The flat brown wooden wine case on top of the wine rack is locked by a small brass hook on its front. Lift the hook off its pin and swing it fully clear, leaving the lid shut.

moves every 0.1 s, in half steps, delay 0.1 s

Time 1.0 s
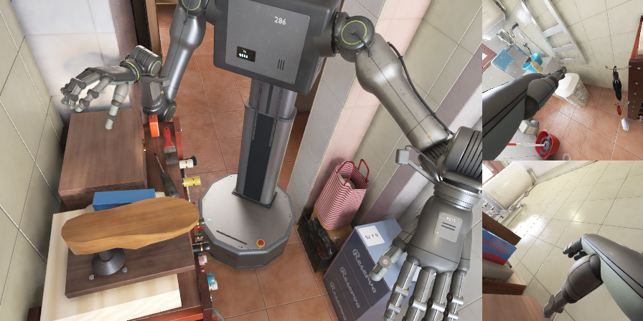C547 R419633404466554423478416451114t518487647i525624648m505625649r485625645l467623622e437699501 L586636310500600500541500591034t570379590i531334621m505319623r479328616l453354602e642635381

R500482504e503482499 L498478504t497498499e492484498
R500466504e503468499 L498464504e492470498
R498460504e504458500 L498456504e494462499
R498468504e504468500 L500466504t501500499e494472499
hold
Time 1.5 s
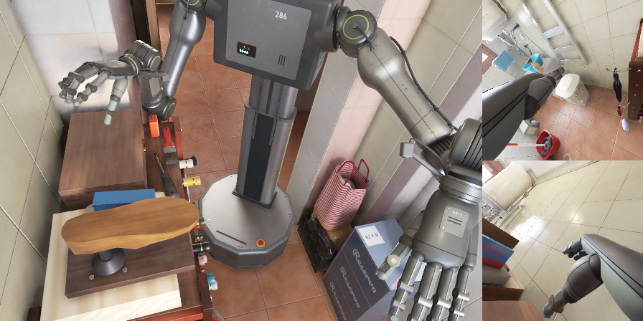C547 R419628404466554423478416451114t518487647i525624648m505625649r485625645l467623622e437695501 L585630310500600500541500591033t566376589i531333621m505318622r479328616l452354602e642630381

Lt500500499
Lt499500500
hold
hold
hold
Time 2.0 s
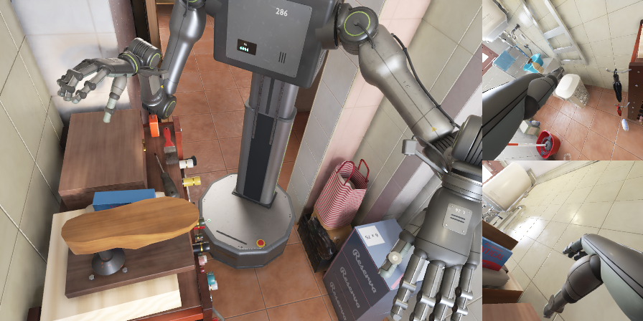C547 R419627404466554423478416451114t518487647i525624648m505625649r485625645l467623622e438693501 L585629310500600500541500591032t566376588i531333621m505318622r479328616l452354602e642628381

R502500505 L489500521497504501500
R503504504501498498500 L476506535497510501500
R504508502502498496500 L458516557495516502500
R504510502503496495500 L445522572494522503500
R506514501503496495500 L432528588493528505500
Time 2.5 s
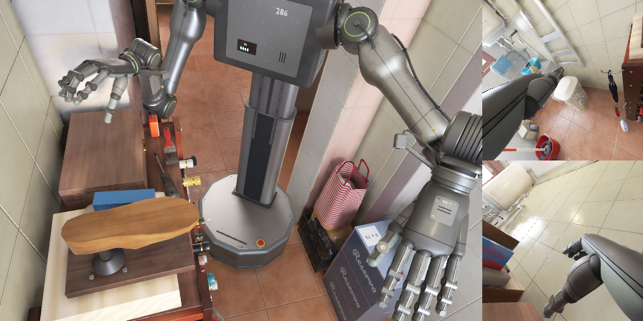C547 R420628404467555423477417450114t518487647i525624648m505625649r485625645l467623622e438694501 L581631315499600498546502589033t566376588i531333621m505318622r479328616l452354602e643630382

R506516501503496495500 L424530593494530506500
R508516502504496493500 L420530598493532508500
R509516500504496493500 L418532597495534509500
R509516500504494493500 L415532595495534509500
R507516499504494493500 L414534592496534507500
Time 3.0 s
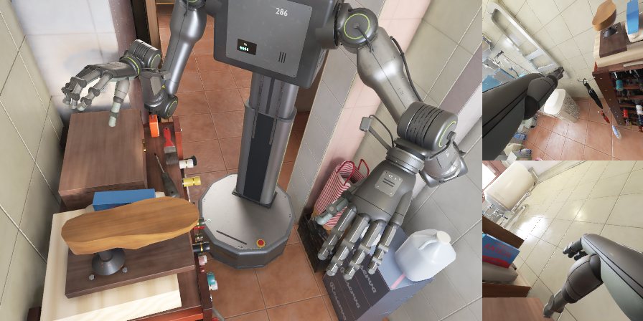C547 R422631404471558424475419447114t518487647i525624648m505625649r485625645l467623622e439694502 L566638333494600493564509576033t566376588i531333621m505318622r479328616l453354602e642640387

R507516499504494493500 L410532590496534507500
R506516501504496493500 L408534589496534507500
R509516500504496493500 L408532586496534507500
R511514501504496493500 L407532584496534507500
R511514501505494496500 L404532580496536507500
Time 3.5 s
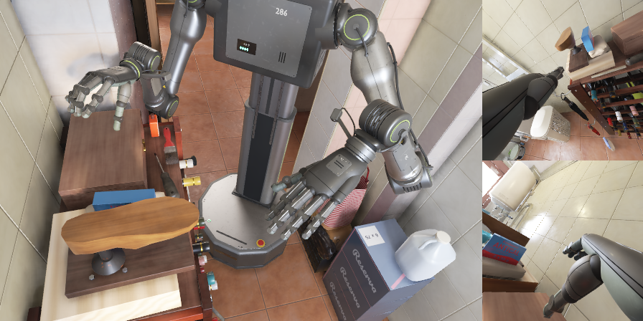C547 R424635403477562425473422444114t518487647i525624648m505625649r485625645l467623622e440695503 L547645351488599492580515559033t566376588i531333621m505318622r479328616l453354602e630655390

R511514501505494496500 L403534577499536506500
R511514501506494494500 L400534575499536506500
R511514501504496493500 L397534572500536504500
R511514501504496493500 L397534569500538504500
R513512500504496493500 L395532564500538504500
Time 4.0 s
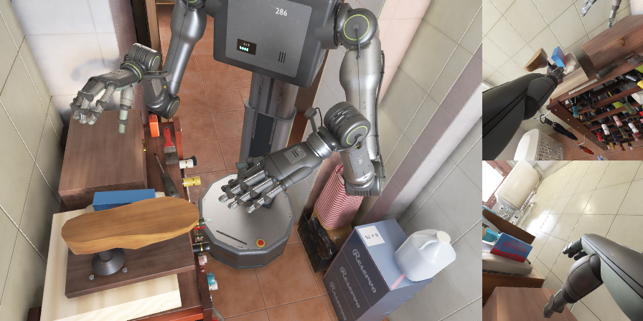C547 R426639403482565426472425440114t518487647i525624648m505625649r485625645l467623622e441695503 L526652366482598494591519536033t566376588i531333621m505318622r479328616l453354602e606671397

R513512500504494493500 L394532561498538504500
R513512500504494493500 L392532557498538504500
R512512502504494493500 L388534551499538502500
R512512502504496493500 L386532547500538500500
R515512501503496495500 L382532541499538497500
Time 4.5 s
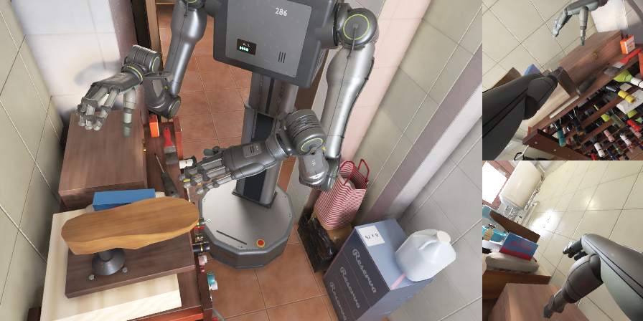C547 R429642402488568428471428437114t518487647i525624648m505625649r485625645l467623622e442696504 L504660377480598499597520510033t566376588i531333621m505318622r479328616l453354602e577680408

R516512500503496495500 L382532534499538497500
R516512500503494495500 L385532524497538496500
R516512500504494493500 L389528515496538495500
R516512500506494494500 L399524506497534494500
R516512500506496494500 L411522500497530494500
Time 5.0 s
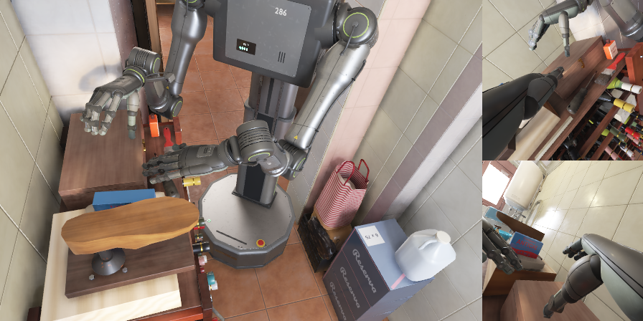C547 R432645402493570429470431435114t518487647i525624648m505625649r485625645l467623622e444696504 L480667383484599503597516483033t566376588i531333621m505318622r479328616l453354602e552677417

R518510501506496494500 L434528496498520495500
R518510501504494493500 L457534495500510496500
R518508501504494493500 L480536496500502496500
R517508502 L493534496498498495500
R515506501502496496500 L502530496498498495500
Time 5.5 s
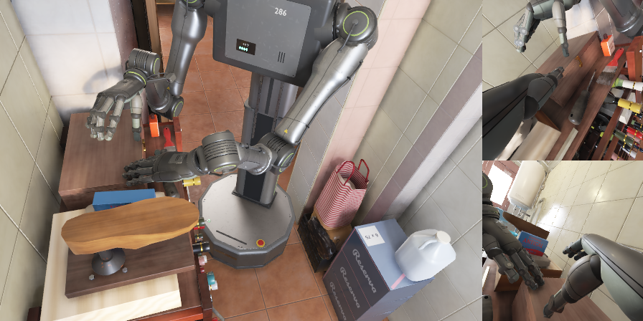C547 R435647402499573431469434431114t518487647i525624648m505625649r485625645l467623622e445697504 L468673382489599505595512472033t566376588i531333620m505318621r479328616l453354602e542672418

R512506502502498496500 L506528497497498494500
L507526495i501498497
Li501498497r500501500
L505518496499500490500r500501501
Li501500498m500505506r500502503
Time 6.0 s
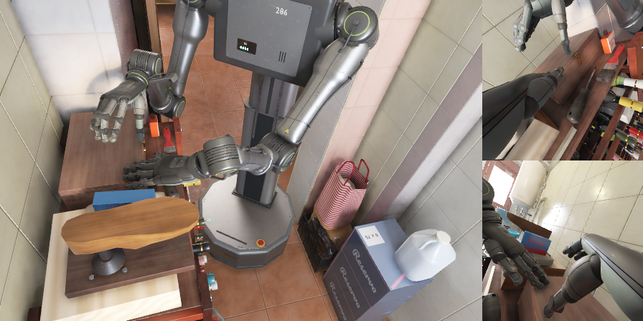C547 R437648402501573432469436430114t518487647i525624648m505625649r485625645l467623622e446697504 L468676382487599504595514472038t566376588i532328614m505313616r479326613l453354602e543673420

Li500501500m500506507
Li500500499m500506508r500503504
Li500501499r500504504
Li501499497m499507509
R502496501 Li501499497m499510511r500504504
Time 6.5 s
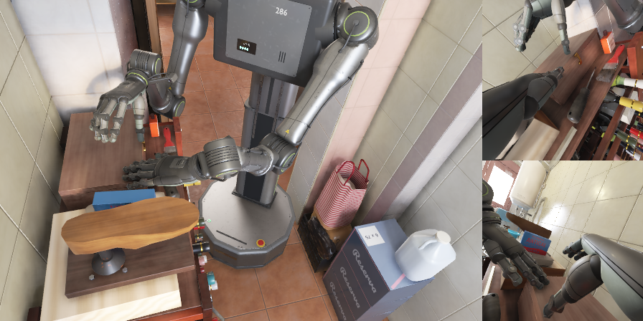C547 R437648402501573432468436430114t518487647i525624648m505625649r485625645l467623622e446697504 L468676382486599505595514472038t566376588i532328614m506313616r479326614l453354602e543673419

Li501498495m499511512r500504505
Li501498495r500505505
Li501496493m499511512
Li501496493m499511512r500505505
Li500496493m500511513
Li500499498m500512513r500505506
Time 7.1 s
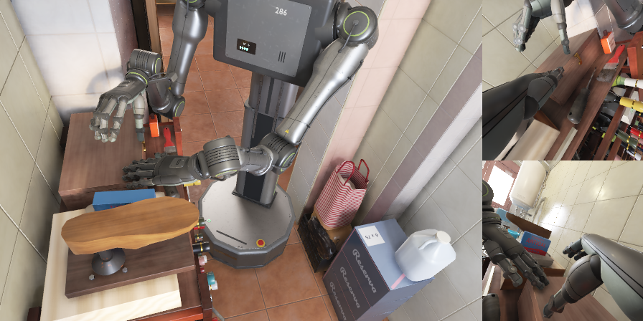C547 R437648402501573432468436430114t518487647i525624648m505625649r485625645l467623622e446697503 L468676382486599504595514471038t566376588i533326611m505314617r479327614l453354602e543673420

R504506500500498500500 Li499501501m500513514
R512518499498498499500 Lm500514515r501505506
R513528500499498497500 Li500501501m500514515
R511530501 Lm500515516
R503526506504502497500 Li500501500m500515516
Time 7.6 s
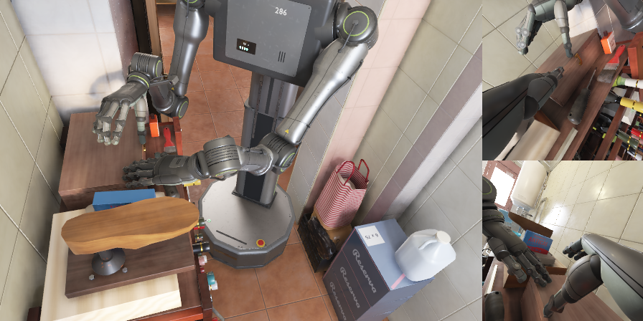C547 R438651402502573432469436430114t518487647i525624648m505625649r485625645l467623622e449698505 L467675382486599504595515471036t566376588i532329615m505315619r479328616l453354602e543673420

R494518511505504498500 Lm500516516
R492510514507506499500 Li500499498
R492504514509506500500 Li500499498m500516516
R494502515511506501500 Li500499497r501503504
R495502513511506501500t497498499 Li500499497m500516516
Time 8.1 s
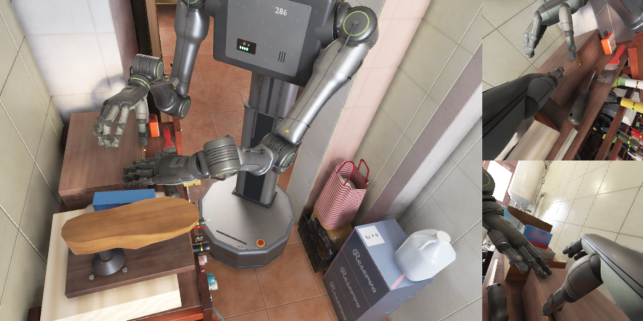C547 R437654405501576435466439429114t521490648i525624648m505625649r485625645l467623622e451699508 L467675382485599505595515472035t566376588i532330616m505316620r479329617l453354602e543673419

R494502515511504501500t496496499 Li500498496m500517516r501503503
R494504515512504502500t494493498 Li500497494m499517517r500502502
R494504515512502502500t493491497 Li500496493m499518517r500502503
R496506516514502503500t491488496 Li500496492
R495508518514502503500t490486495 Li501496492m499519518r500502502
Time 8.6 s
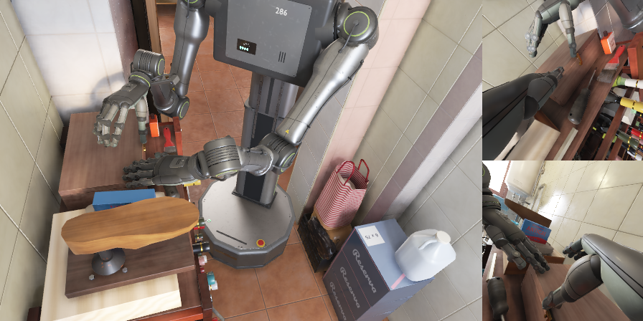C547 R436655407498580440463444426111t523496649i525624648m505625649r485625645l467623622e450698505 L467675382486599504595515471036t566376588i532328614m505316619r479327616l453354602e543673420

R493512517516502504500t489484494 Li500500499r500503503
R494518515516500504500t490485494 Li500503504m500520519
R497522514517498507500t490486494 Li500503505r501501501
R497526514516496509500t490486494 Li500503504
R499530515517496511500t490487494 Lr500501500
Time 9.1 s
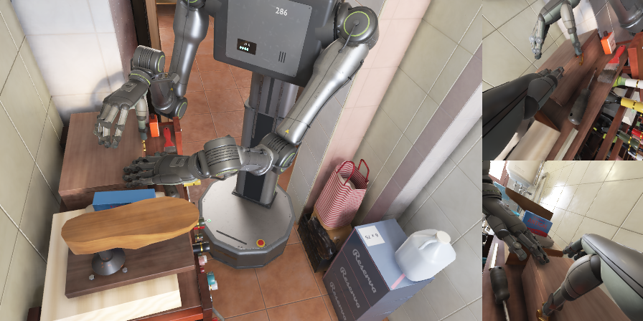C547 R435658410496586448463451421114t519488647i525624648m505625649r485625645l467623622e449697502 L467675382485599504595515471036t566376588i532328613m505317620r479329618l453354602e543673420

R499532515515496510500 Lm500520519r500501500
R501534512513496509500t493495497 Lr500501499
R501532507510498507500t497501500 Lr501500498
R503524504508498507500t499505502 Lm500520518r501499497
R502516501t500507503 Lr501498495
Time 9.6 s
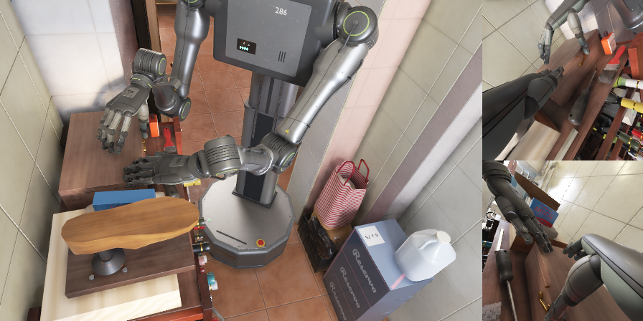C547 R435664413492590457467456416114t513476642i525624648m505625649r485625645l467623622e452698503 L467675382485599504595516472035t566376588i532329615m505317621r479329618l453354602e543674420

Rt500508503 Lr500497494
R500504500t500509503 Lr500497493
Rt501510503 Lr500499498
Rt501510504 Lm500522520r500501502
Rt501511504 Lr500500502
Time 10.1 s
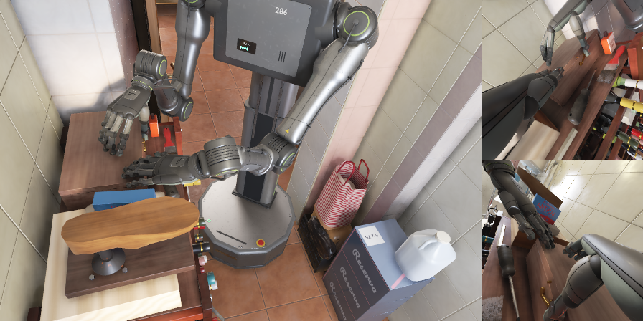C547 R435666414491590458468458415114t515481644i525624648m505625649r485625645l467623622e454699504 L467675382485599505595515471035t566376588i532329615m505316620r479326612l453354602e543673419

R502498496500498500500t501512504 Lr500501503
R505496503500496496500t501513504 Lm501523520
R509492509502492492500t502513504
R512478504502492488500t502512503 Lm503523521
R513462493501492489500t503510503
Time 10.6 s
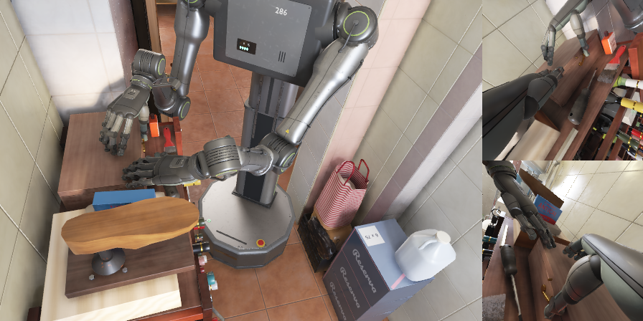C547 R435666415494591459469460414114t516488647i525624648m505625649r485625645l467623622e451698504 L467675382485599505595515472035t566376588i532329615m504317620r479327615l453354602e543673419

R511458476499494490500
R506462467494498494500 Lm503524521
R499478468493500496500t501503501
R495494477491502500500t500495499 Lm503524522
R494506490494504503500t499492498 Lm503525522
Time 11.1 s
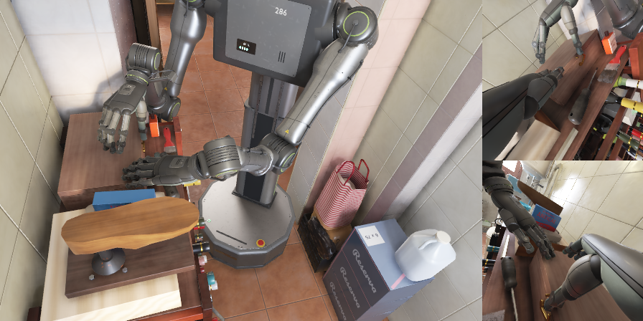C547 R436660410500591458469460414112t519495649i525624648m505625649r485625645l467623622e443694498 L467675382485599505595515472035t566376588i532329615m504317620r479327616l453354602e543673419

R496512500495504504500t498493498
R498516508499504506500t498495498 Lm504525522
R498516512501504507500t497497499
R500520513502504508500 Lm504526522
R500520513502502508500
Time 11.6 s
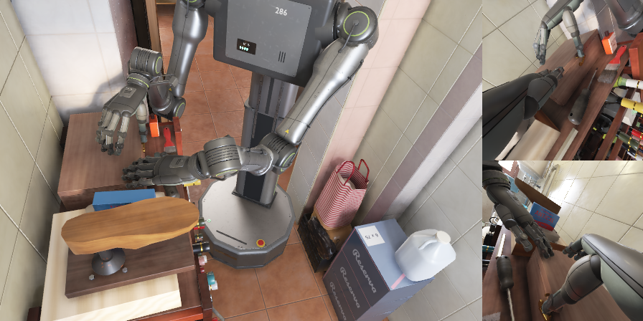C547 R435662410496590456468457416114t522491648i525624648m505625649r485625645l467623622e447696500 L467675382485599505595515472035t566376588i532329615m505316620r479327616l453354602e543673420

R500522513t493492497
R499522511500500504500t493492497 Lm502526522
R498520508t491491496
R500520504501500503500t491490496
Rt491490496 Lm500526522
